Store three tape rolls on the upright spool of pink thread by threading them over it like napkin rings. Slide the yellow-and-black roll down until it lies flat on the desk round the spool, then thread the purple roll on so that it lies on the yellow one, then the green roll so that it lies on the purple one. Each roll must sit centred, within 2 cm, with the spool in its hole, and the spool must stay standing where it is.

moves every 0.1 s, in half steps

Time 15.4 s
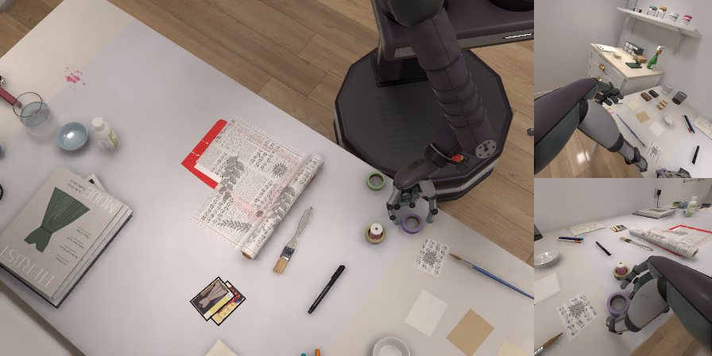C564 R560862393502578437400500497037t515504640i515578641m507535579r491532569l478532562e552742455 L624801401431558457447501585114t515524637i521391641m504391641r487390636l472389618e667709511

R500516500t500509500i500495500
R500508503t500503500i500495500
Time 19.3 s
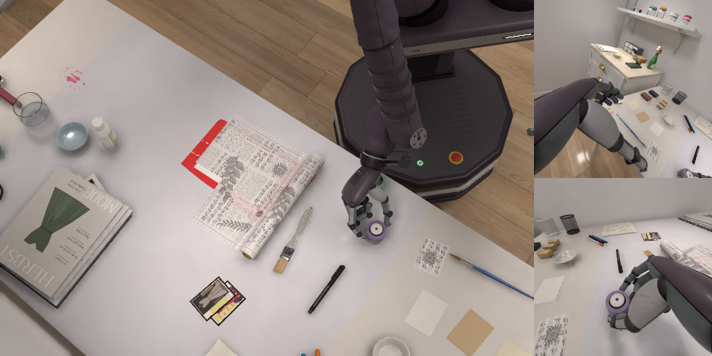C564 R537859387530578445412500453027t515510639i515570641m507535577r491532568l478532560e530736464 L624801401431558457447501585114t515524637i521391641m504391641r487390636l472389618e667708511

R502512501
hold
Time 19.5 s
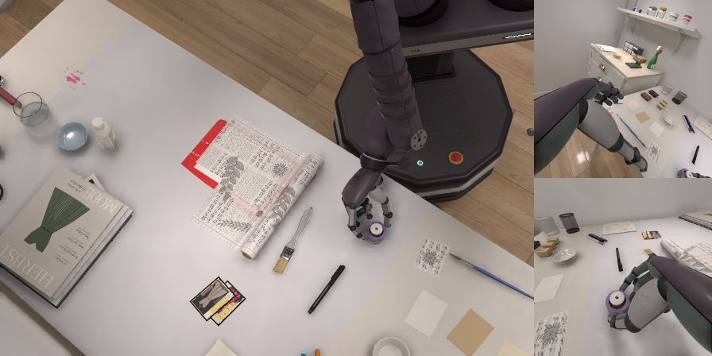C564 R538861387530578445412500453027t515510639i515570641m507535577r491532568l478532560e530737463 L624801401431558457447501585114t515524637i521391641m504391641r487390636l472389618e667708511

hold
R499500502
hold
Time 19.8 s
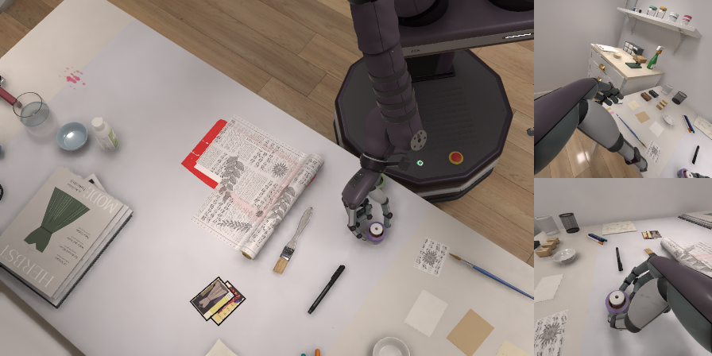C564 R538861386530578445412500453027t515510639i515570641m507535577r491532568l478532560e530737463 L624801401431558457447501585114t515524637i521391641m504391641r487390636l472389618e667708511

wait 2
Rt500501500
R502498501t500501500i500499500
Rt500499500i500501500
Rt500496500i500504500
hold
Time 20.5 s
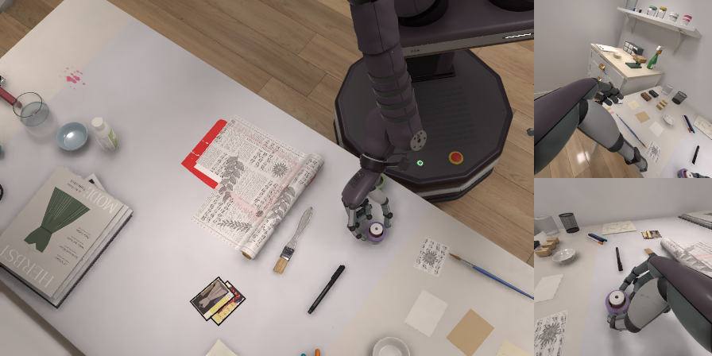C564 R537861386530578445412500453030t515508639i515571641m507535577r491532568l478532560e530737463 L624801401431558457447501585114t515524637i521391641m504391641r487390636l472389618e667708511

Rt500499500i500504500m500500501r500500501l500500501
R500492503t500495500i500509500m500500502l500500502
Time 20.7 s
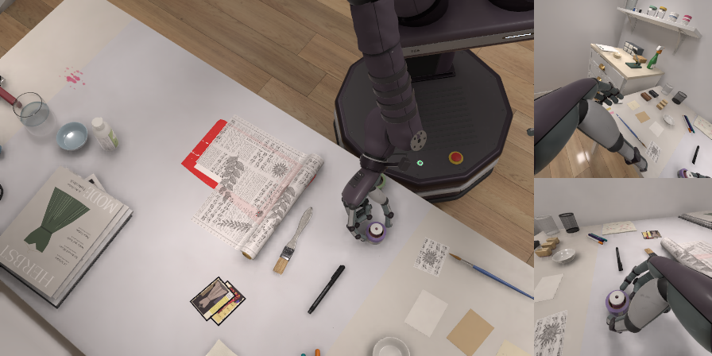C564 R537861386530578445412500453033t516506639i515574641m507535577r491532568l478532560e530737463 L624801401431558457447501585114t515524637i521391641m504391641r487390636l472389618e667708511

R501476506t499494500i500509500m500500502r500500502
R500454510499496502500m500500502
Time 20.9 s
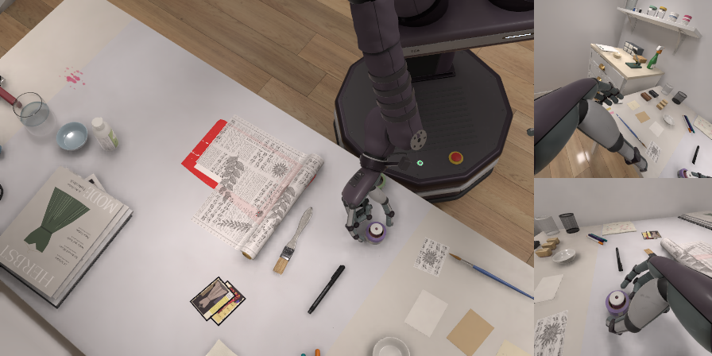C564 R537860387530578445412500453041t515502639i515581641m507535579r491532569l478532562e530736464 L624801401431558457447501585114t515524637i521391641m504391641r487390636l472389618e667708511

R497432526499488502500t500498500l500500501
R496426547500480500500i500501500
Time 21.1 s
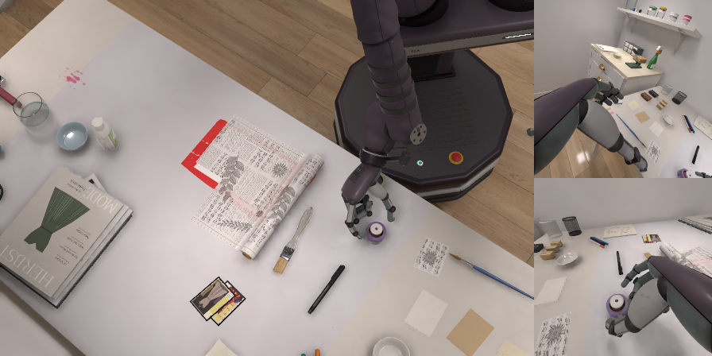C564 R537855388531578445413500451043t515501639i515583641m507535580r491532570l478532562e530732468 L624801401431558457447501585114t515524637i521391641m504391641r487390636l472389618e667708511

R495444577500472500500
R493472602500466500500
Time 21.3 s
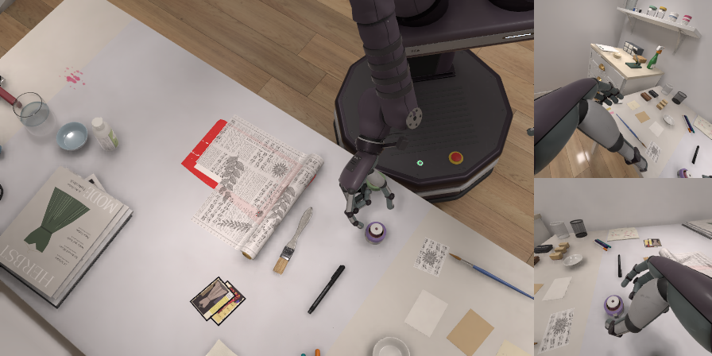C564 R537849394535578448417500444044t515500639i515583641m507535580r491532570l478532563e527726475 L624801401431558457448501585114t515524637i521391641m504391641r487390636l472389618e667708511

R493496615500462500500
R495508616500460497500
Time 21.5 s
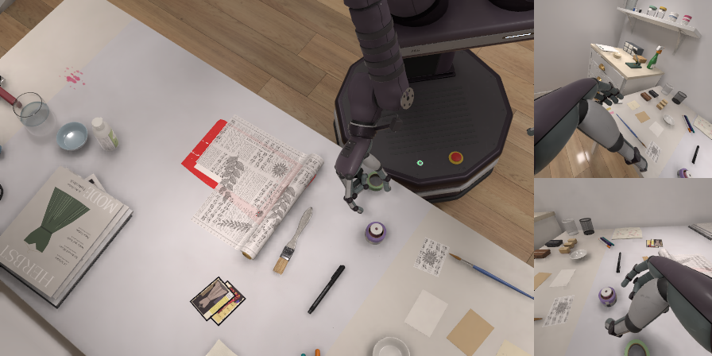C564 R537848404540578452424499435044t515500639i515583641m507535580r491532570l478532563e523723481 L624801401431558457448501585114t515524637i521391641m504391641r487390636l472389618e667709511

R497516607500460497500
R498522593500462497500
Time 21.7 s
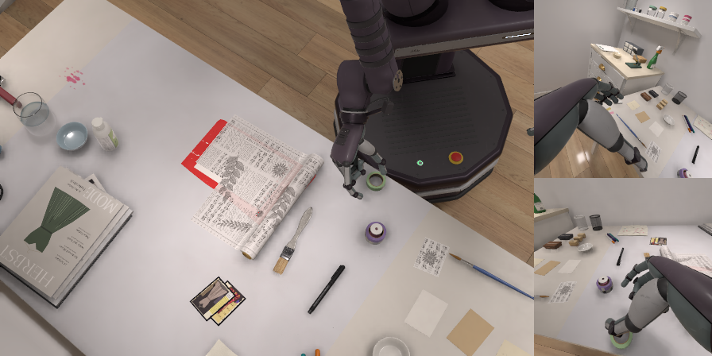C564 R536850414546578457432500427044t515500639i515583641m507535580r491532570l478532563e519723486 L624801401431558457448501585114t515524637i521391641m504391641r487390636l472389618e667709511

R499522568500466500500
R500520546500472500500
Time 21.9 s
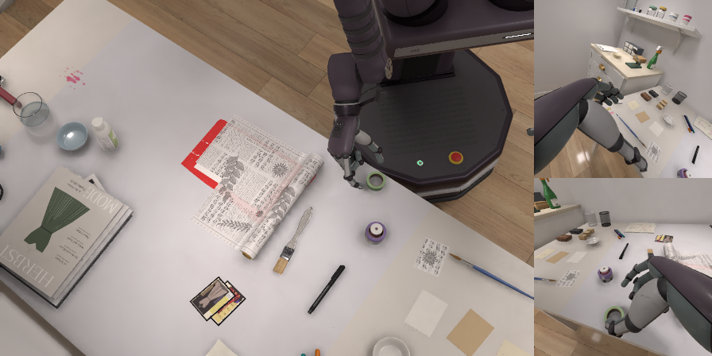C564 R536852421550578463440500420044t515500639i515583641m507535580r491532570l478532563e515723488 L624801401431558457448501585114t515524637i521391641m504391641r487390636l472389618e667709511

R500512526500482500500
R500508513
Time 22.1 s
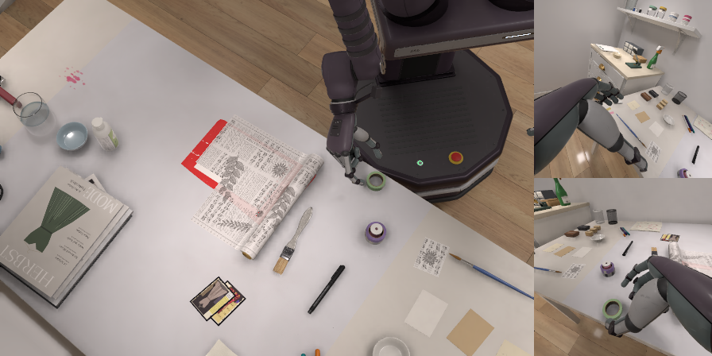C564 R536853424553578466446500416044t515500639i515583641m507535580r491532570l478532563e513724488 L624801401431558457447501585114t515524637i521391641m504391641r487390636l472389618e667709511

R501502506
hold
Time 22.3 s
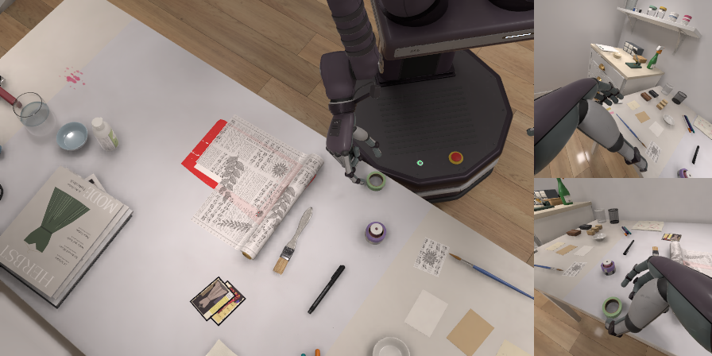C564 R536854424553578467447500415044t515500639i515583641m507535580r491532570l478532563e513724488 L624801401431558457447501585114t515524637i521391641m504391641r487390636l472389618e667709511

hold
R500498503
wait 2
R502500501t500501500i500499500
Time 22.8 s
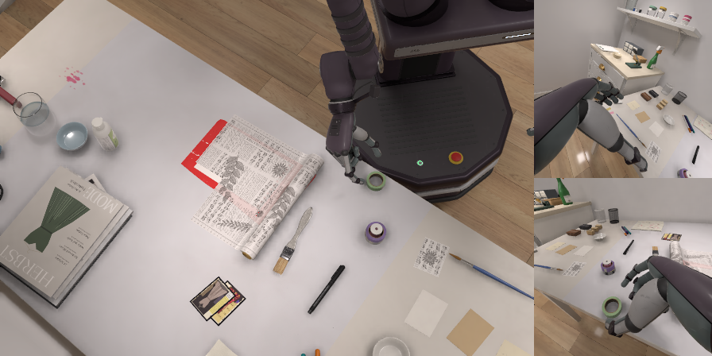C564 R536854424553578467447500415044t515500639i515583641m507535580r491532570l478532563e513724488 L624801401431558457447501585114t515524637i521391641m504391641r487390636l472389618e667709511

R509510495t500503500i500497500
R516522487i500496500m500500497r500500498l500500498
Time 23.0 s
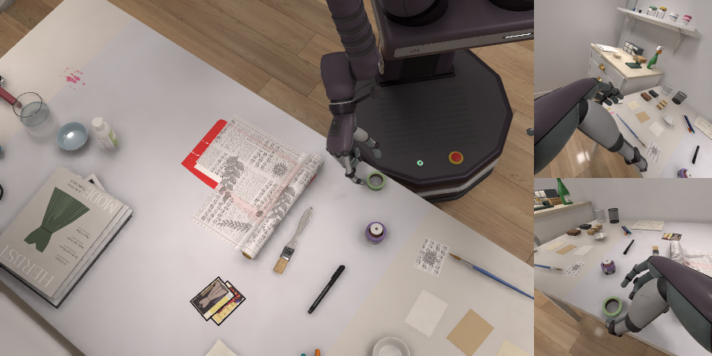C564 R537855424553578467447500415041t515502639i515581641m507535580r491532570l478532563e513725487 L624801401431558457447501585114t515524637i521391641m504391641r487390636l472389618e667709511

R521532483t500501500i500498500m500500499r500499500l500500499
R521536483t500502500i500497499m500500498r500500499l500500498
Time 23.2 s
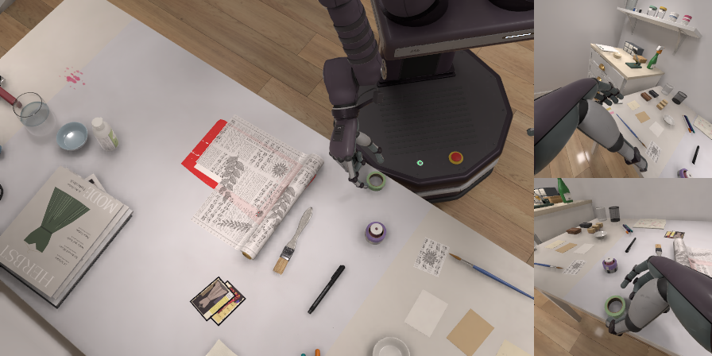C564 R539858422553578467447500415040t515503639i515580641m507535578r491532569l478532561e513728484 L624801401431558457447501585114t515524637i521391641m504391641r487390636l472389618e667709511

R514534488t500500501i500498500m500500502r500500501l500500501
R509532495t500501500i500497500m500500499r500501499l500500499
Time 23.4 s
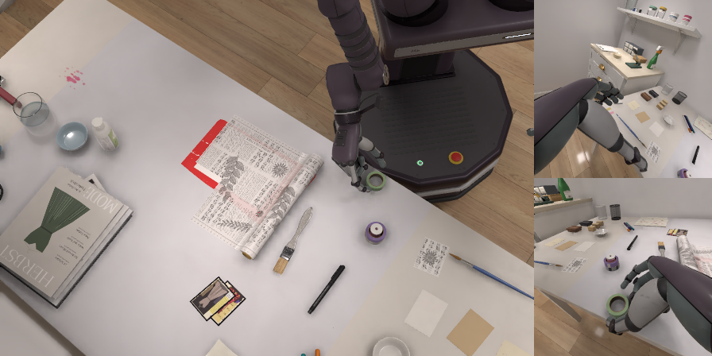C564 R540861421553578467447500415038t515503640i515578640m507535579r491532569l478532561e512731480 L624801401431558457447501585114t515524637i521391641m504391641r487390636l472389618e667709511

R504522498t500508500i500496501m500500502r500500501l500500502
R502514501t500510499i500495500
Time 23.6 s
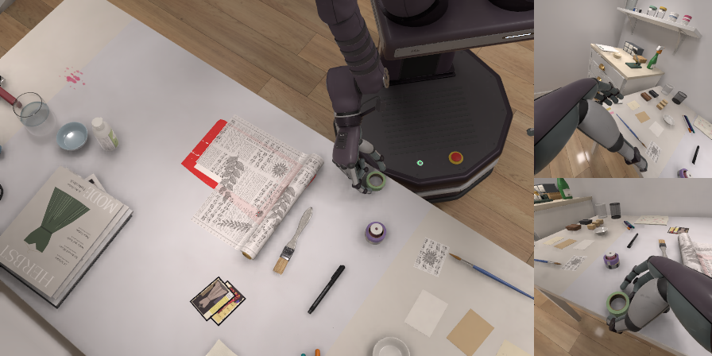C564 R540864421553578467447500415032t515508640i515575641m507535579r491532569l478532562e512733478 L624801401431558457447501585114t515524637i521391641m504391641r487390636l472389618e667709511

R502508501i500495500
R500506503t500499500i500496500
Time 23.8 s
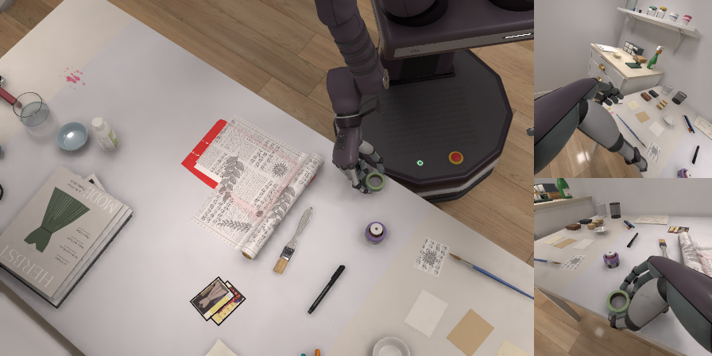C564 R540864421553578467447500415026t515512639i515573641m507535580r491532570l478532563e512734477 L624801401431558457447501585114t515524637i521391641m504391641r487390636l472389618e667708511

Rt500496500i500499500
Rt500498500i500497499m500500499r500500499l500500499
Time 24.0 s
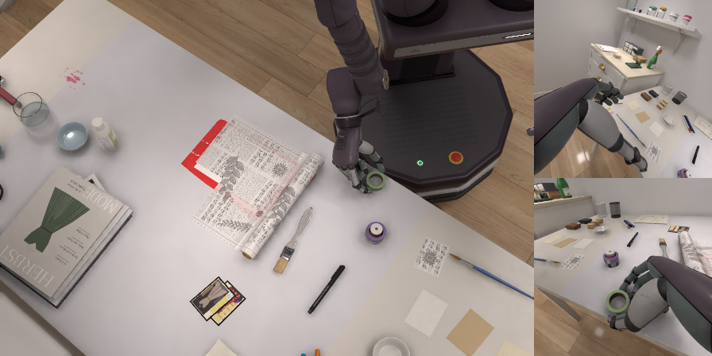C564 R540865421553578467447500415029t515509639i515571641m507535580r491532570l478532563e512734476 L624801401431558457447501585114t515524637i521391641m504391641r487390636l472389618e667709511

Rt500501500i500496499m500500497r500501497l500500497
Rt500502500m500500496r500500497
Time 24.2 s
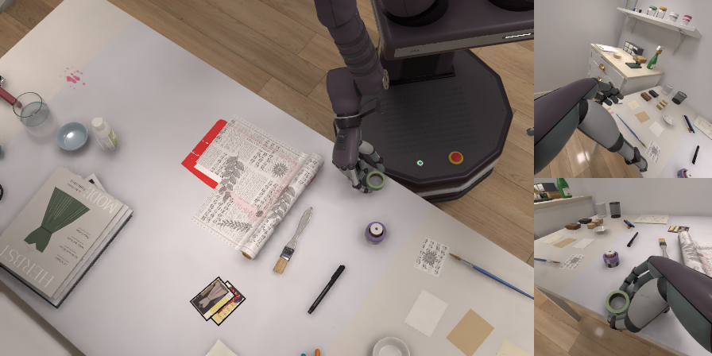C564 R540865421553578467447500415028t515510639i515569640m507535578r491533568l478532561e512734476 L624801401431558457447501585114t515524637i521391641m504391641r487390636l472389618e667709511

Rt500499500i500501500m500500501r500500502l500500501
R502496501t500502500i500499500m500500501r500500501l500500501
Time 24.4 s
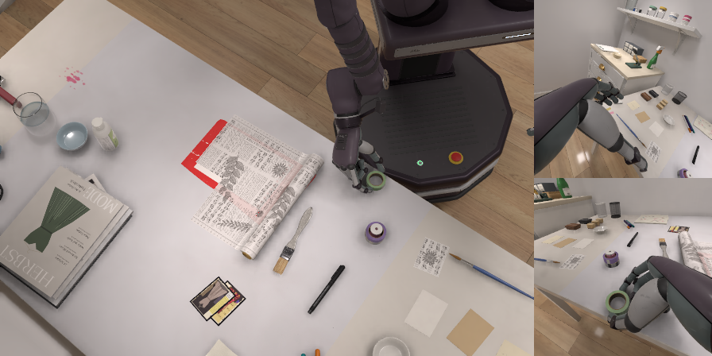C564 R540865421553578467447500415028t515509639i515570640m507535578r491532569l478532561e512734476 L624801401431558457447501585114t515524637i521391641m504391641r487390636l472389618e667709511

R502482501t500502500m500500499r500500499l500500499
R501462498498504499500
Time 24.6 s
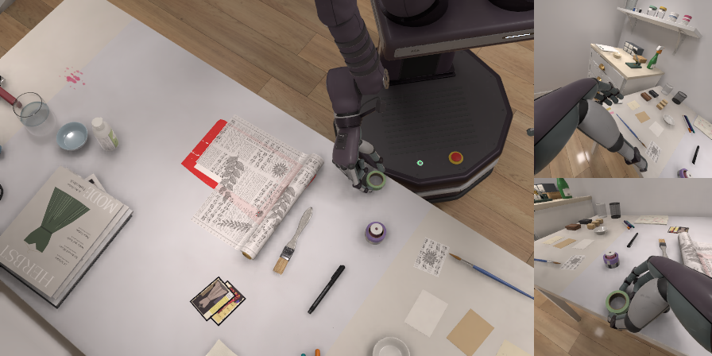C564 R540863421553578467447500415027t515510639i515570640m507535577r491533568l478532560e512734477 L624801401431558457447501585114t515524637i521391641m504391641r487390636l472389618e667709511

R501436493498510499500
R501420483500516500500
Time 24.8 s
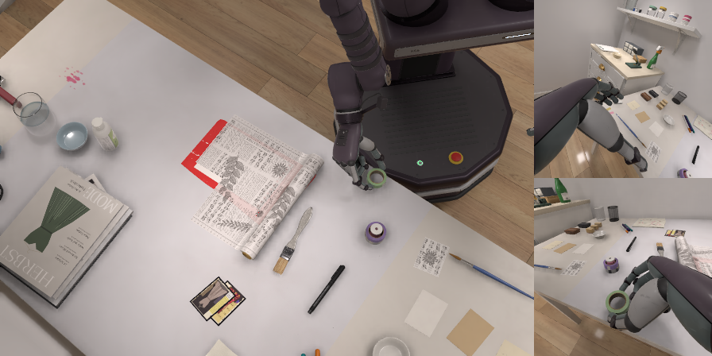C564 R540858420552577464444500417027t515510639i515570640m507535576r491532567l478532560e513730480 L624801401431558457447501585114t515524637i521391641m504391641r487390636l472389618e667709511

R499420453500520500500
R497436421500522500500
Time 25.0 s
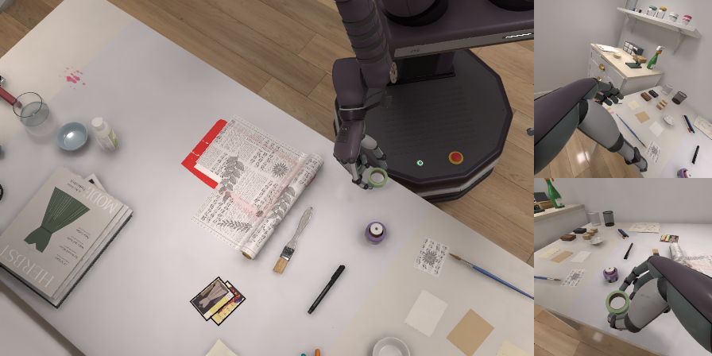C564 R540851415550577461439500421027t515510639i515570640m507535576r491532567l478532560e517724485 L624801401431558457447501585114t515524637i521391641m504391641r487390636l472389618e667708511

R495462394500524500500
R495486384500526500500
